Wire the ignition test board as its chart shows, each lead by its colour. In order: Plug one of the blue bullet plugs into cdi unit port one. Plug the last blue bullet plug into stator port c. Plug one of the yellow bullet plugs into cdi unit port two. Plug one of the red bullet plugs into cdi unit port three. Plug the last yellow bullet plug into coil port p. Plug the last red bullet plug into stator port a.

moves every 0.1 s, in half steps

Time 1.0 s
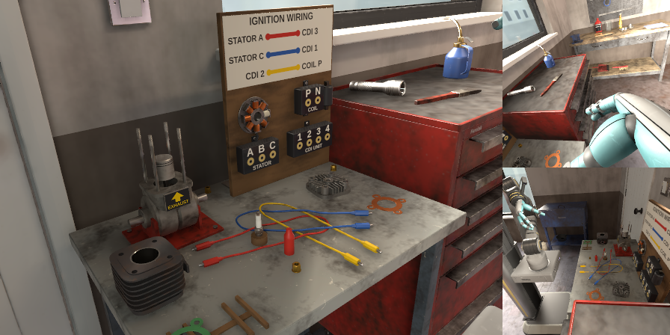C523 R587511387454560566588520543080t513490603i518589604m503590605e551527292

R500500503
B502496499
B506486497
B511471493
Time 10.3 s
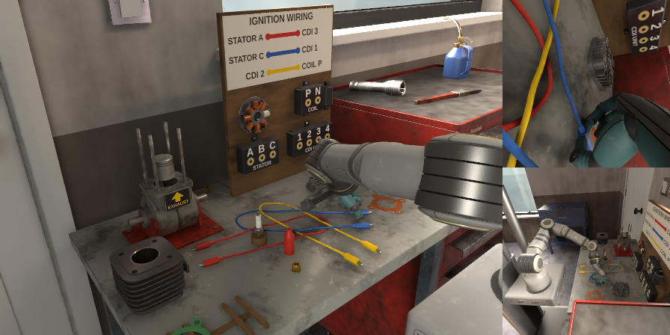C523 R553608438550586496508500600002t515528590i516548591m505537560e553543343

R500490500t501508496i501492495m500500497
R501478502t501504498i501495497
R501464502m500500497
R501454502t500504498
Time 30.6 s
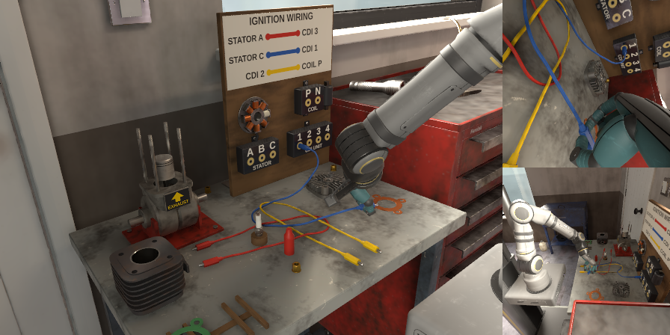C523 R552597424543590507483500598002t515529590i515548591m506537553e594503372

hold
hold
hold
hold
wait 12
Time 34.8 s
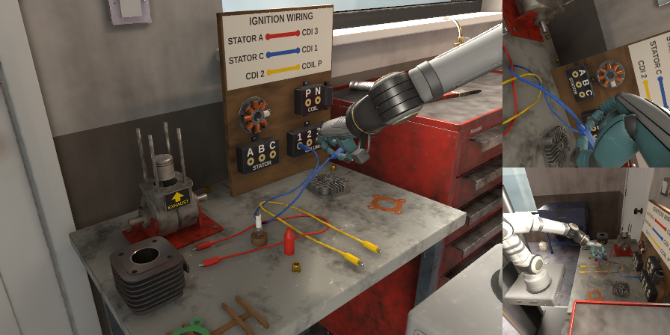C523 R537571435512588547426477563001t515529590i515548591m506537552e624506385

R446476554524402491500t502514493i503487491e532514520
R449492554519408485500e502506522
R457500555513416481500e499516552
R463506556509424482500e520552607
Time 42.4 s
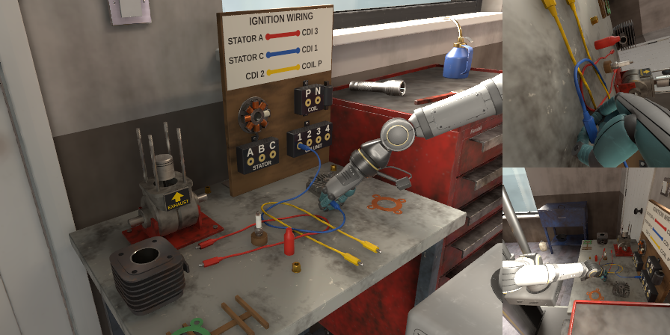C523 R538608445480589541411500455000t516534590i516542590m506538553e638534418

Rt498490501i498513501m500499503
Rt496480501i497522501m500498507
Rt497480502i497522501m500499508
Rt498482500i498516500m500499507
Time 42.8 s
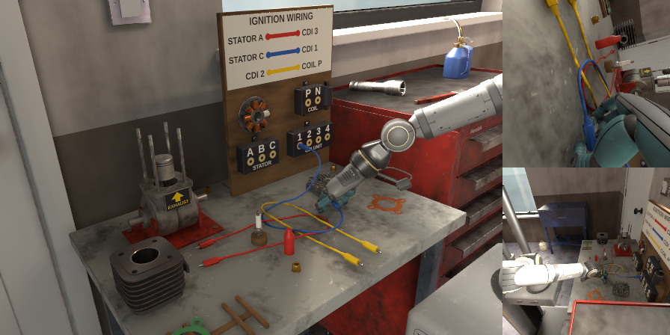C523 R538608446480589541411500455010t514523591i514556591m506536557e638534418

Rt500490499i499510500m500501504
Rt500494499i499503500
Rt500499499
Rt500501500i500499500
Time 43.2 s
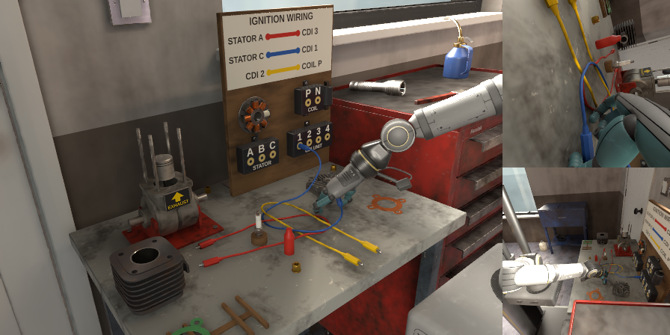C523 R538608446480589541411500455030t513510591i513568591m506537563e638534418

R500498500t500502500i500499500
R500490500
R500480500
R500466500
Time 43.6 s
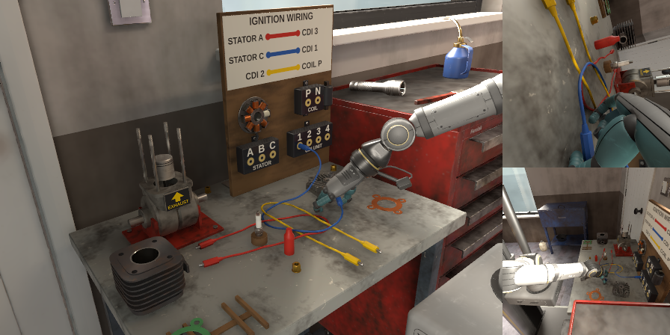C523 R538607446480589541411500455028t513512591i513567591m506537563e638534418

R500456500t500502500i500498500
R498450501t501505500i501495500
R498452501
R498466501t501504500i501495500
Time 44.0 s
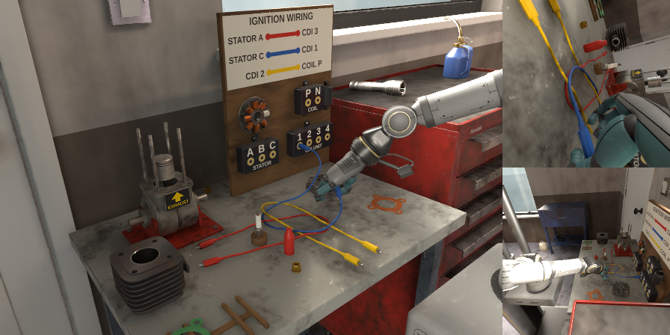C523 R538600446480589541411500455022t513515591i514563592m506537563e640533416

hold
hold
Rt500498500m500500499
Rt500503499i501494498m500500498
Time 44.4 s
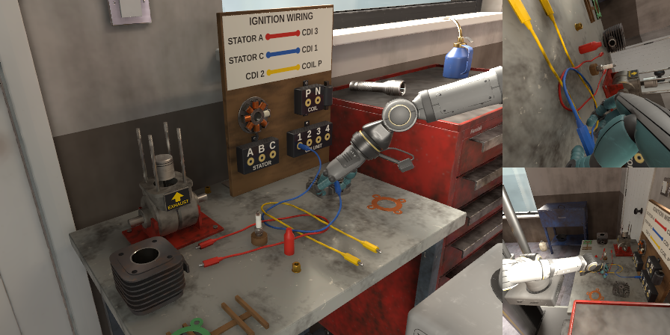C523 R538598446480589541411500455019t514517591i514560591m506537563e640532415

Rt500501500i500496500m500499500
Rt500503500i500496500
Rt501504500m500500501
hold
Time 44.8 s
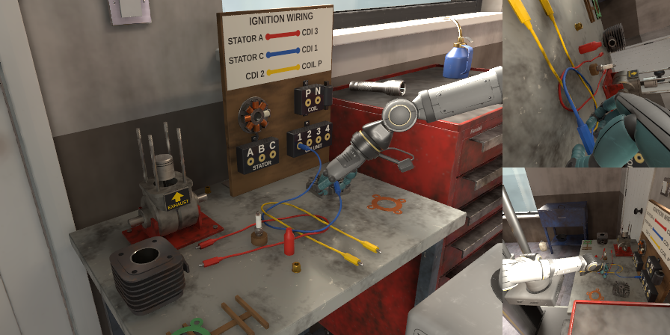C523 R538598446480589541411500455015t514518591i514556591m506536563e640532415

Rt501504500
Rt500503499i501496499m500500499
Rt501508497i502490496m500500497
Rt500501500i500500501m499500500
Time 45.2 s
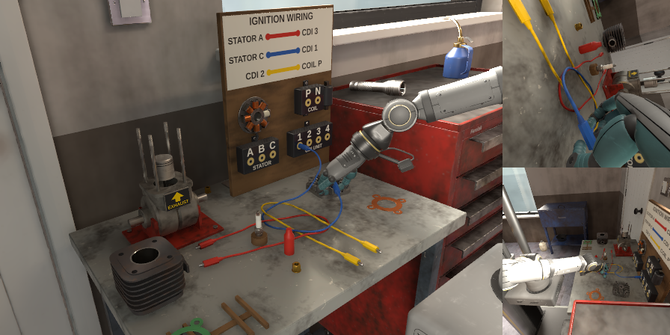C523 R538598446480589541411500455008t515524590i515552590m506537562e640532415

Rm500500501
Ri499506502m500500502
Rm500500501
hold
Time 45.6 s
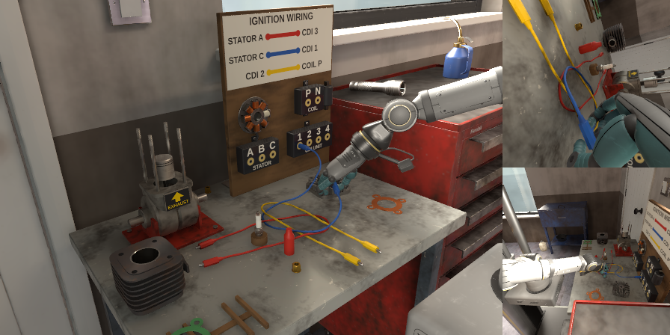C523 R538598446480589541411500455010t515524590i515555591m505537563e640532415

hold
hold
hold
R503508500t499498500i499502500
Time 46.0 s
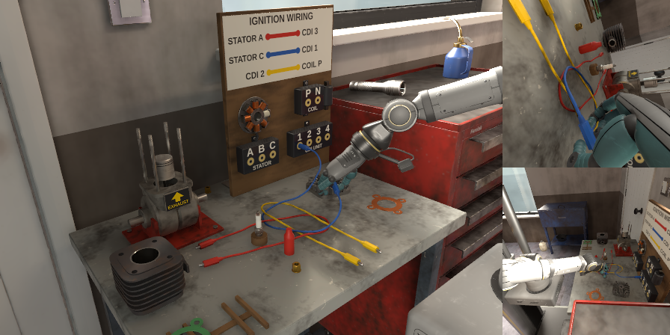C523 R538598446480589541411500455010t515523590i515555591m505537563e640532415

R506516501t499497500i499503500
R508528501t499495500i499505500
R511534501t500497500i500502500
R511536501t499493500i499507500
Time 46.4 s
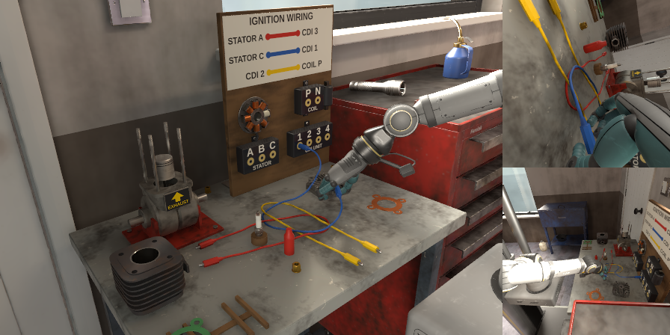C523 R539601446480589541411500455016t514519590i514560591m505537563e640533416

R510532500t500497500i500502500
R507524499t499493500i499507500
R504516499t500498500i500502500
Rt499493501i499507501
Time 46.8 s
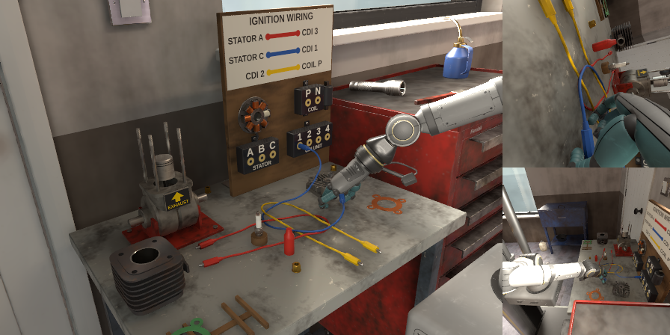C523 R540606445480589541411500455024t513514591i513565591m505537563e641534416

R501504502t499491506i499510506
hold
Rt500494504
hold
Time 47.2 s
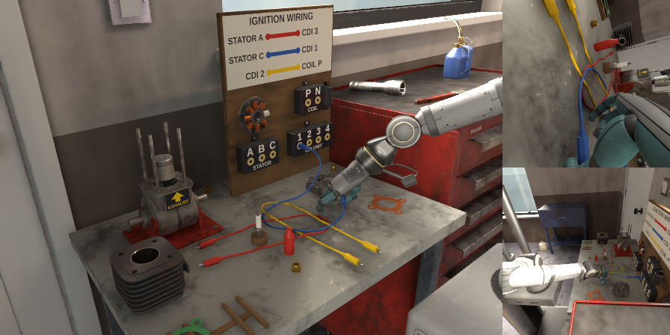C523 R540606446480589541411500455038t512505596i512575597m505537563e641534416

hold
R504500502
R508498504
R512496506
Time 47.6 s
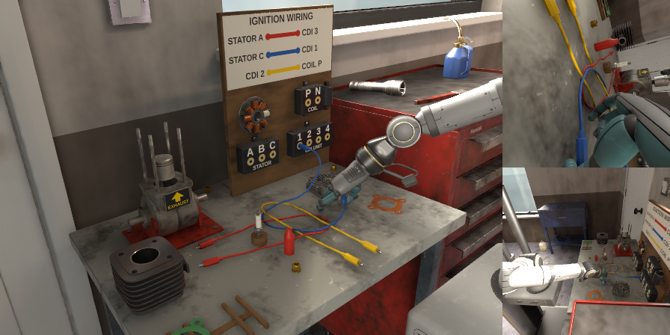C523 R541606446480589541411500455039t513504596i512575597m505537563e641535416

R513490507
R512480508
R509468508t500503497i500497497
R507460502t500505495i500495494
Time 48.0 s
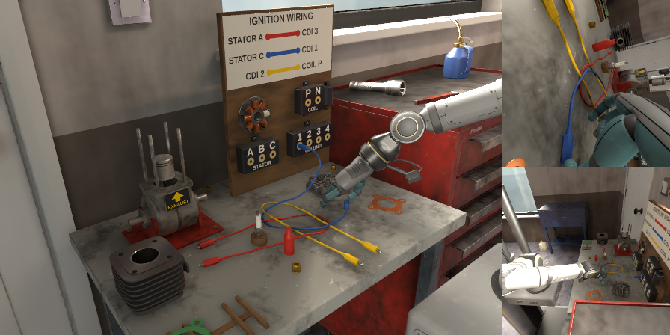C523 R543604447480589541411500455038t513505596i512574597m505537563e644535415

R503456497t500505495i500495494
R500468497t500504497i501496497
Rt500503499i501498500
R500494500t500508499i501493500m500500498
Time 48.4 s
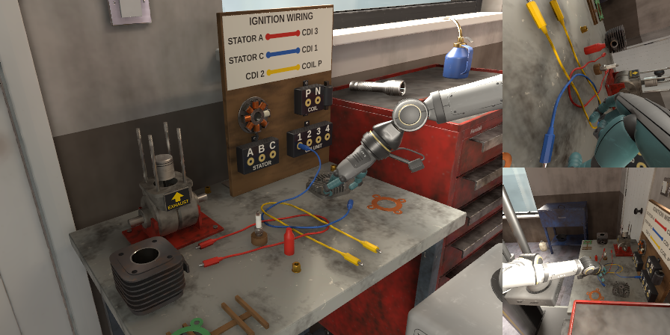C523 R543598446480589541411500455030t513510591i513569592m505537563e645534413

Rt500503500i500496500m500500499
Rt501508499i501492499m500499500
Rt502509500m500500501
Ri501495500
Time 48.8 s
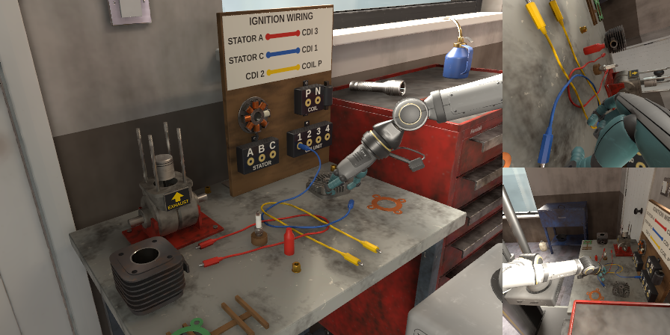C523 R543598446480589541411500455018t514518591i514561591m505536562e645534413

Rt501506500i500495500
Rt500499500i500495501
Rt499499500i500496500
Rt500500499i500498500
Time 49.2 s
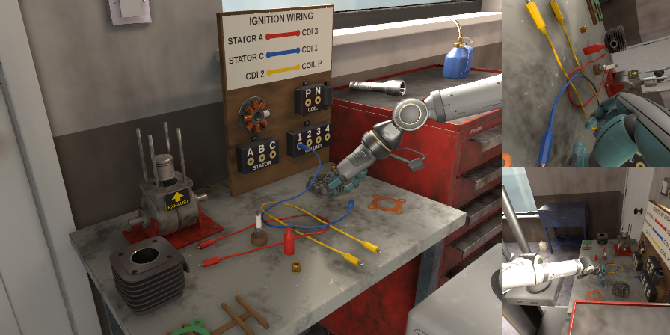C523 R543598446480589541411500455012t514522591i514556592m505537562e645534413

Rt500500499i501497499
Rt500506498i501493497m500500498
Rt500501500i500499500m500500499
Ri499502501m500500501
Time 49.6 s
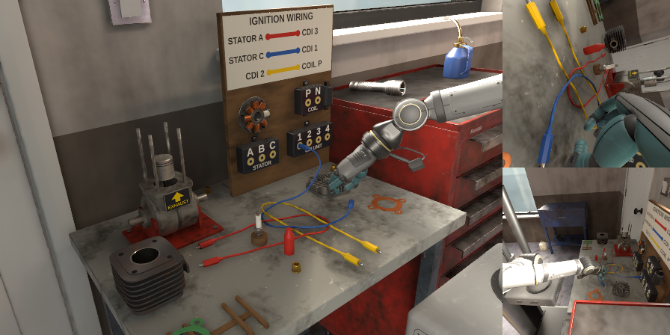C523 R543598446480589541411500455006t514525589i515551590m505537561e645534413

Rm500500501
hold
Ri500501500
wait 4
R498500501
hold
hold
hold
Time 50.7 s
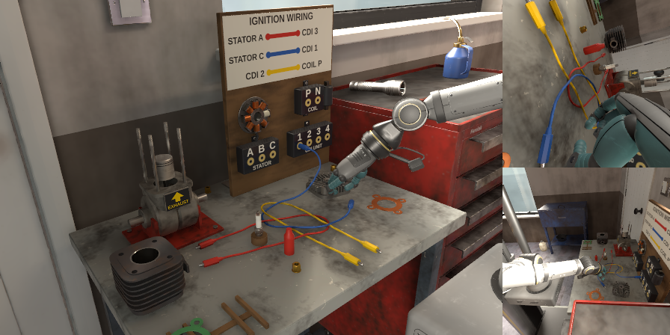C523 R543598446480589541411500455010t514523590i515555592m505537562e645534413

R503502500500510500500
R506504501500518500500
R508506501500530500500
R510506502501538502500
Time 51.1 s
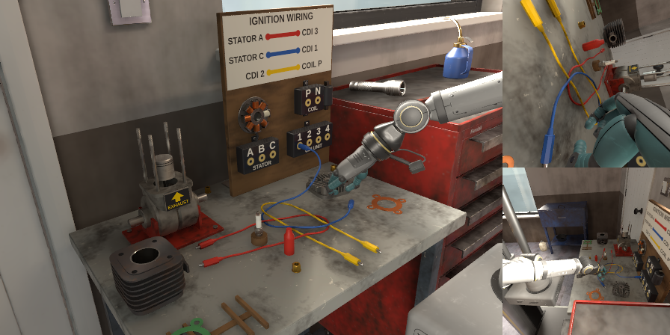C523 R544598447482589542408500460010t514523590i515555592m505537562e643530411

R508506501501542502500
R507506502501544502500
R506506501500546500500
R506508501502546499500
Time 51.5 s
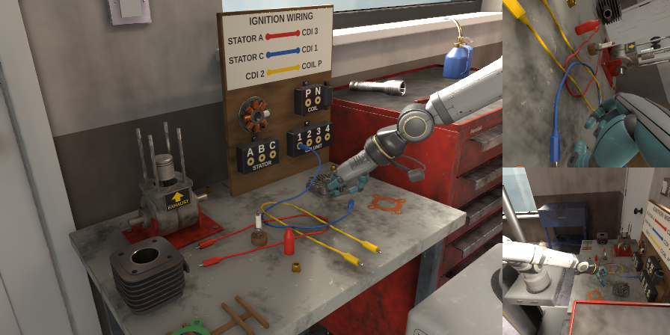C523 R546600447493589546401500485010t514523590i515555592m505537562e633515401

R506508501502546499500
R507510502503544500500
R505510503503544500500
R505510503503544500500
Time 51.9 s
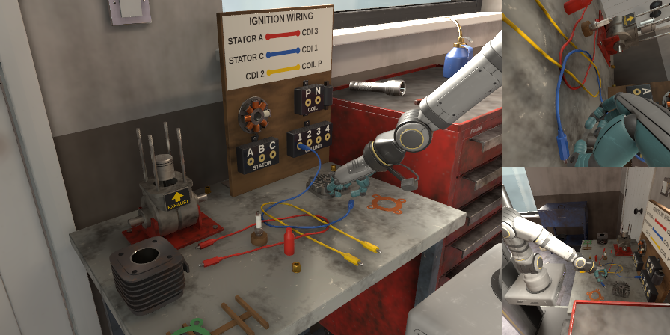C523 R547601447505588546400500510010t514523590i515555592m505537562e613504388

R507512505503540500500
R509516505503534500500
R512526506503524500500
R513536503e502508540
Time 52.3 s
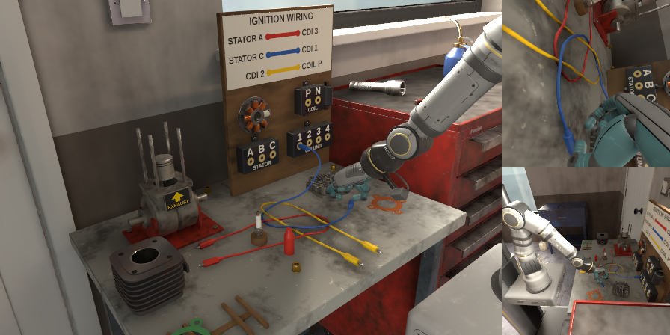C523 R548604447514588546404500529010t514523590i515555592m505537562e603503382

R510532502
R506522501
hold
hold
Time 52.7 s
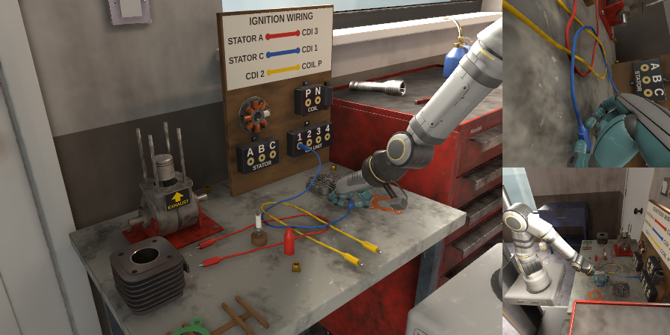C523 R550608448515588546405500532010t514523590i515555592m505537562e604504388

hold
Rt500501500i500498500
Rt500505500i500495500
hold
Ri501495500
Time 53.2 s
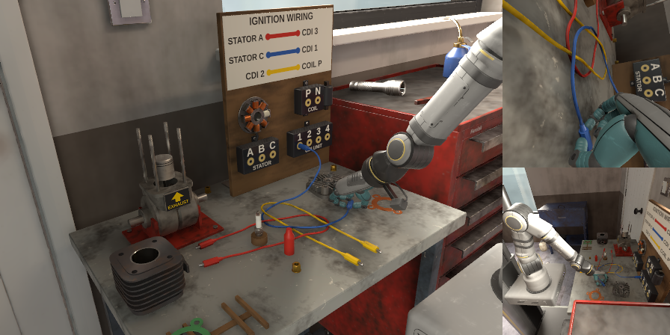C523 R550608447515588546405500532004t514527590i515552592m505536562e604504388

Ri501495500
Ri501495500
Rt501501499i501496498
Rt501507495i501492494m500500498
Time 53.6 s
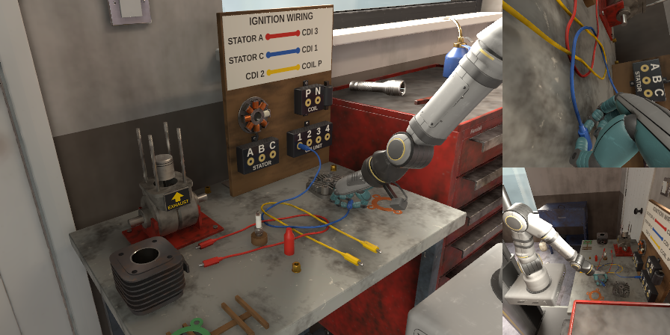C523 R550608447515588546405500532003t514527590i516549592m505536562e604504388

Rt502512493i502489492m500500497
R501492502t501508496i501493496
R501484502t501506498i501494498m500500497
R498470501m500500497
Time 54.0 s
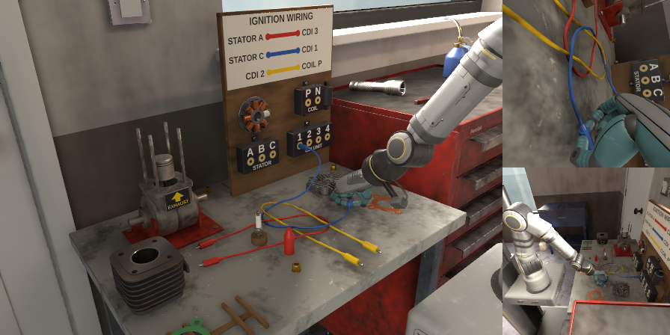C523 R550607447515588546405500532001t515528589i515548591m505537559e604504387

R498462501
R498458501m500500497
R501460502
R503464500
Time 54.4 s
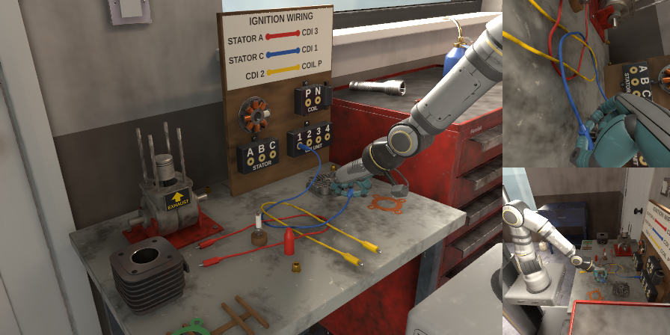C523 R549601448515588546405500531002t515528590i515548591m505537555e602502378

R503466500m500500498
R501474502
hold
Rm500501499
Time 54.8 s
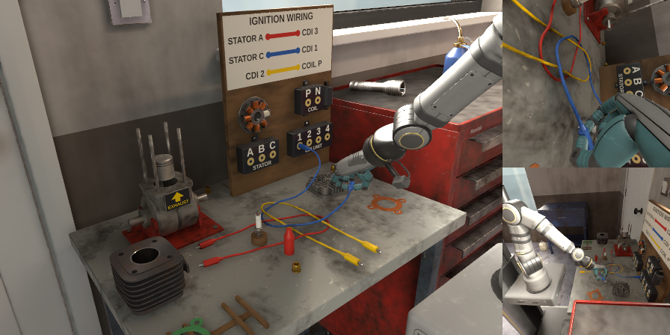C523 R549597447515588546405500531002t515528590i515548591m505537554e601502373

R501498502
hold
hold
hold
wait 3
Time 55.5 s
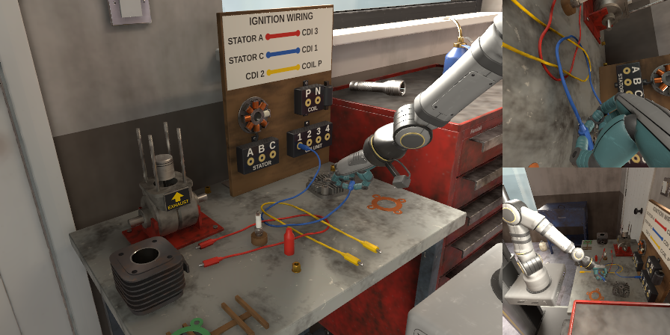C523 R550597447515588546405500532002t515528590i515548591m505538553e601502372

Re491500495
hold
Re483502488
Re481502487
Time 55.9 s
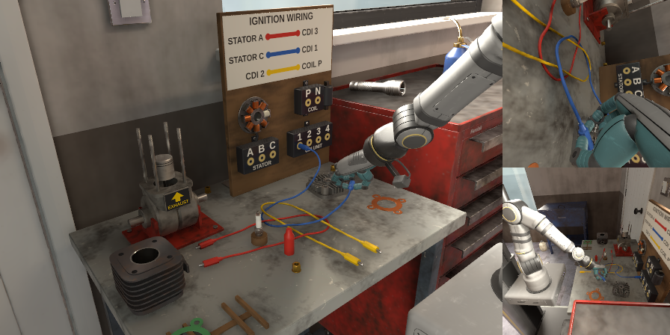C523 R550597447515588546405500532002t515528590i515548591m505538553e600502371

Re476504483
Re474504480
Re470506478
Re460510473
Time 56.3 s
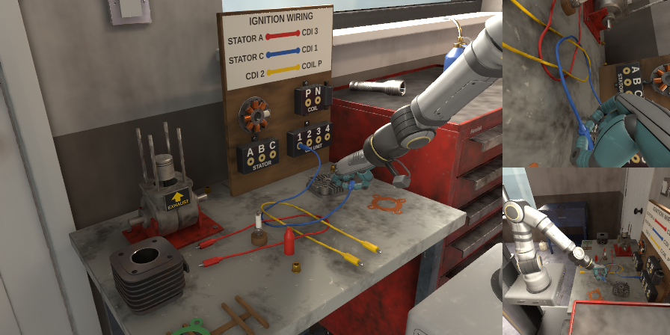C523 R550597447515588546405500532002t515528590i515548591m505538553e596502368

Re448514465
Re436522456
Re423530449
Re413542444
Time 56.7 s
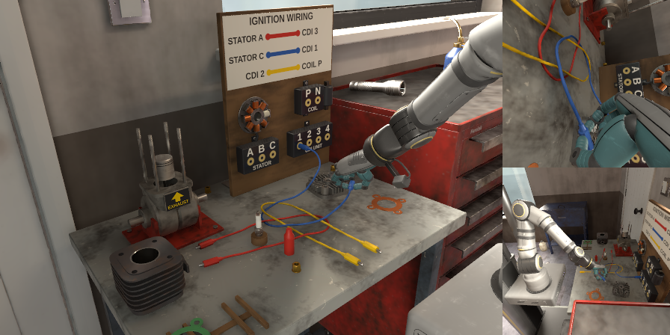C523 R550597448515588546405500532002t515528590i515548591m505538553e587505362

Re406552442
R500492503e422552448
R498472504e452540454
R486444509501492502500e482522465
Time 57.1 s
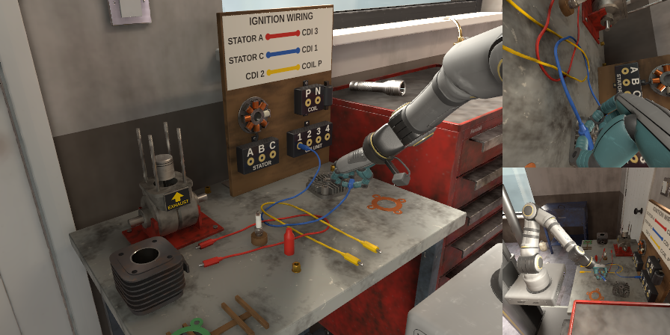C523 R549595448515588546405500532002t515528590i515548591m505538553e574513354

R467414516508474506500
R443404525512450508500
R422412537516424510500
R410436548513410507500
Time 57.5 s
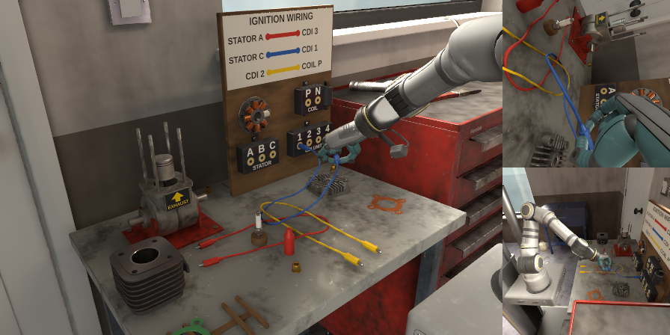C523 R540581452498585553400495504002t515528590i515548591m505538553e576512355

R407464550508408501500t501507497i502492495e500482634
R408486552501414494500t501509496i502490494e454518630
R405512554493420488500t501511495i502489493e409562628
R400538564483424483500t501513494i502488492e397596643
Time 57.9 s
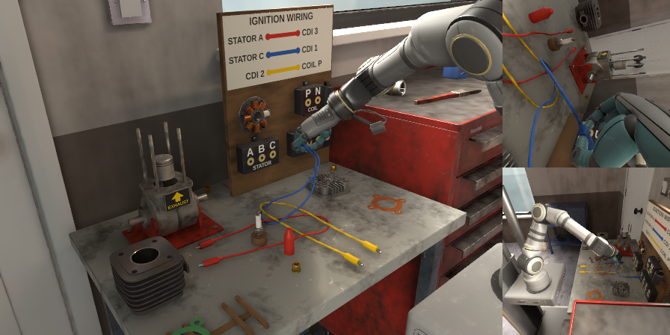C523 R524578460477585548409499458001t514528589i516548591m505538553e572512375

R412556563483442485500t502514493i503486491
R433560554485464491500
R461546537
Rm500500499
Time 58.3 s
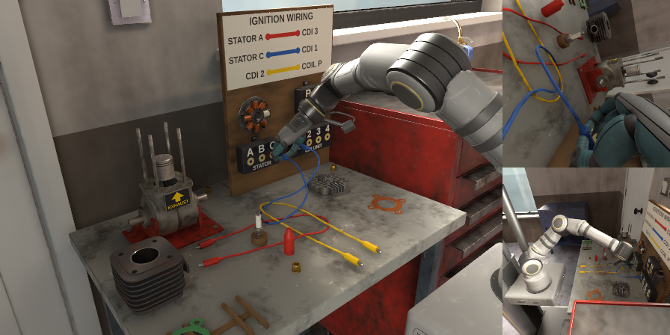C523 R513586468473589536420500440001t514529589i515547591m505538553e561526393

R494510508
Rt502511495i503489493
Rt501507498i501493496
Rt501505498i501494497
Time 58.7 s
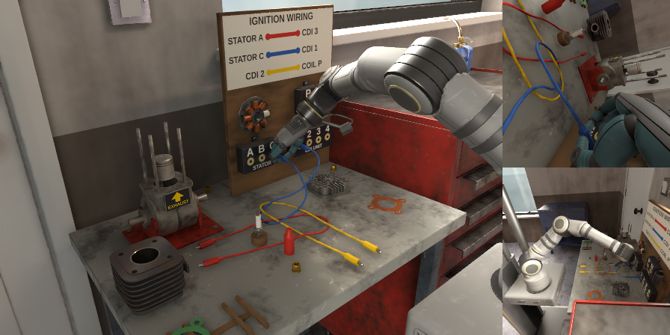C523 R513587468473589536420500440001t514528590i515548591m505538552e560527395

hold
hold
R501500504
R499498508503500500500
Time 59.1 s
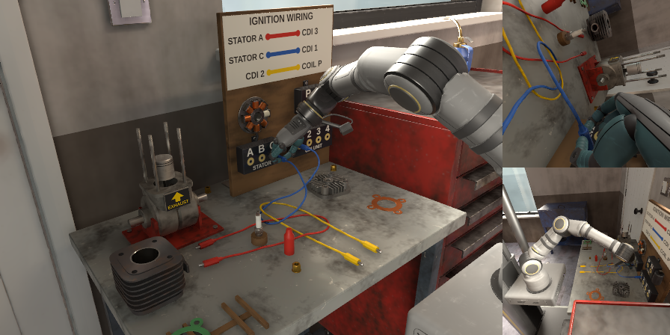C523 R513587468473589536420500440002t514528590i515548592m505538552e560527395

R497498513
R494498512
R493498511
R493498511
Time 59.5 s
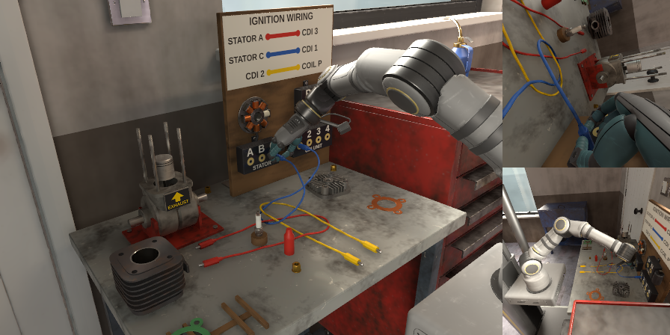C523 R512587470473589537420500440002t515528590i515548592m505538552e560528396

hold
Rt501508497i502492495
Rt501509496i502491494
Rt501511495i502489493
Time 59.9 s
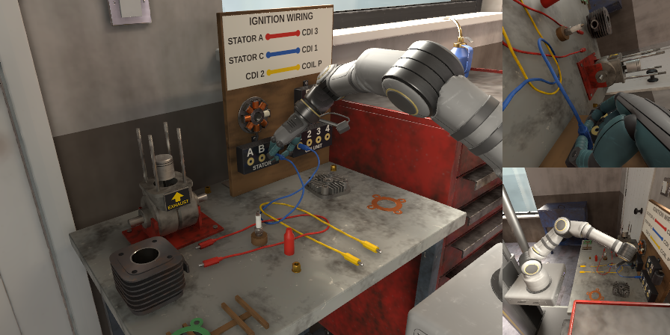C523 R511587470473589537420500440002t515528590i516548591m505538552e560529396

Rt501512494i502488492
Rt501514493i502487491
R498500504t502520488i503481486m500500501
R496500511t503521487i504480484
